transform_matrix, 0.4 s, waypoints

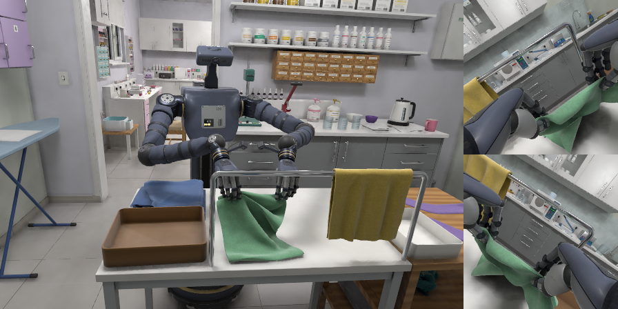R 683 -43 170, 36 13 -92, 93 -3 36, 6, tips 16 31 125, 22 52 126, 4 53 126, -13 48 123, -28 49 110. L 712 103 169, 28 -23 -93, -90 28 -34, 1, tips 17 -37 125, 23 -53 127, 4 -53 125, -12 -46 120, -28 -49 109. Base. Camera 1549 -330 614, -91 28 -31, 28 96 4
right matrix: -0.016 0.934 0.358 0.683 0.991 -0.034 0.131 -0.043 0.134 0.357 -0.925 0.170; gripper: 0.006; thumb: 0.016 0.031 0.125; index: 0.022 0.052 0.126; middle: 0.004 0.053 0.126; ring: -0.013 0.048 0.123; little: -0.028 0.049 0.110
left matrix: -0.340 -0.896 0.284 0.712 -0.931 0.279 -0.233 0.103 0.130 -0.344 -0.930 0.169; gripper: 0.001; thumb: 0.017 -0.037 0.125; index: 0.023 -0.053 0.127; middle: 0.004 -0.053 0.125; ring: -0.012 -0.046 0.120; little: -0.028 -0.049 0.109
base: 0.000 0.000 0.000

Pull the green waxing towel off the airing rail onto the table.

right matrix: -0.020 0.915 0.402 0.675 0.992 -0.032 0.124 -0.042 0.127 0.401 -0.907 0.216; gripper: 0.000; thumb: 0.017 0.055 0.117; index: 0.020 0.040 0.121; middle: 0.005 0.046 0.123; ring: -0.013 0.047 0.122
left matrix: -0.347 -0.875 0.338 0.704 -0.930 0.276 -0.241 0.105 0.118 -0.398 -0.910 0.214; gripper: 0.000; thumb: 0.019 -0.070 0.110; index: 0.019 -0.033 0.118; middle: 0.005 -0.046 0.121; ring: -0.012 -0.044 0.119
